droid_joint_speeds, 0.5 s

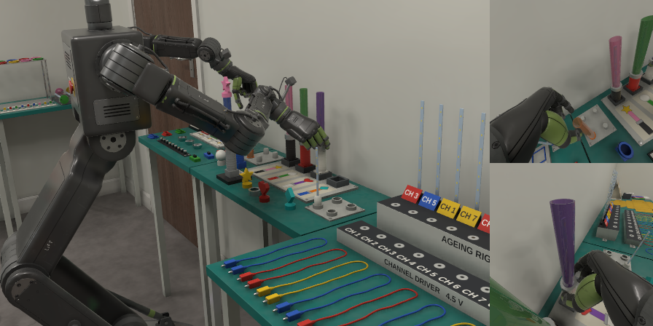R joints 53 5 -65 75 -2 -98 139, 616 -48 864, 58 16 -80, 27 -96 0, 22, tips 14 21 124, 15 73 125, 7 43 71, -10 40 63, -21 40 57. L joints 86 67 -92 111 63 -53 59, 515 270 944, 1 -21 -98, -100 -5 0, 21, tips 15 -21 125, 16 -71 126, 6 -43 75, -10 -40 66, -21 -39 60. Torso joints 413. Base. Camera -184 -1518 1352, 34 89 -31, 93 -37 -6

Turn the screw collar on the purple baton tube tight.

[0.07, 0.80, -0.13, 0.45, 0.86, 1.49, -1.25, 0.76, 0.002, -0.002, 0.000, 0.000, 0.000, 0.000, 0.000, 0.000, 0.002, 0.000, 0.000, 0.002, 0.000, 0.000, 0.000, 0.00, 0.00, 0.00, 0.00, 0.00, 0.00, -0.01, 0.78, 0.000, 0.000, 0.000, 0.000, 0.000, 0.000, 0.000, 0.000, 0.000, 0.000, 0.000, 0.000, 0.000, 0.000, 0.000, 0.000, 0.000, 0.000, 0.000]
